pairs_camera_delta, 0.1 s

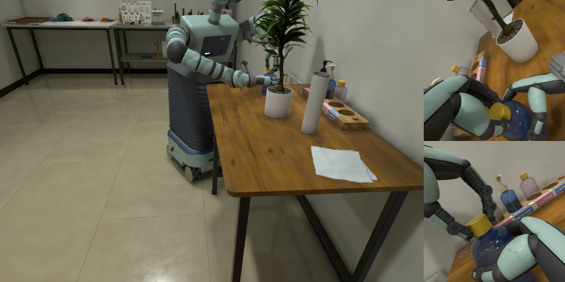R 289 -302 1305, 54 -20 81, 83 28 -48, 47, tips 15 10 104, 19 73 108, 5 68 105. L 282 -342 1269, -2 87 50, -55 -42 72, 22, tips 13 -23 104, 19 -57 105, 5 -57 105. Base. Camera 1180, 2 -87 -49

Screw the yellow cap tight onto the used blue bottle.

R: position x=+0 y=+5 z=+4 rotation rx=+0.4 ry=-0.3 rz=+0.4 grip=-15 thumb thumb_x=+2 thumb_y=+45 thumb_z=-17 index index_x=-2 index_y=-27 index_z=-2 middle middle_x=-1 middle_y=-18 middle_z=-5 | L: position x=+1 y=+1 z=+0 rotation rx=-0.7 ry=+22.8 rz=+13.5 grip=-15 thumb thumb_x=+1 thumb_y=-14 thumb_z=-4 index index_x=-1 index_y=+7 index_z=-2 middle middle_x=+0 middle_y=+7 middle_z=-3 | base forward=+0 left=+0 turn_left=+0.0
